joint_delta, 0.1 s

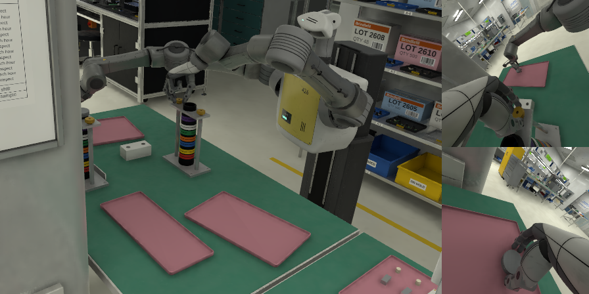R joints 83 51 -98 32 -86 47 -146, 854 -469 21, 0 0 -100, 86 -51 0, 57, tips 13 14 134, 26 88 135, 7 87 135, -11 43 72. L joints 120 39 -91 118 78 -53 75, 534 -131 230, 0 0 -100, -77 64 0, 17, tips 16 -33 134, 26 -68 135, 5 -64 133, -11 -46 60. Torso joints 577. Base. Camera 1110 1216 755, -44 -79 -43, -89 45 9

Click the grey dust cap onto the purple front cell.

R499500500501500499500491t501505500i500496500m500495500r501500500 L502499501498503499500499t500501500i500499500m501499500r500501501 B500500500
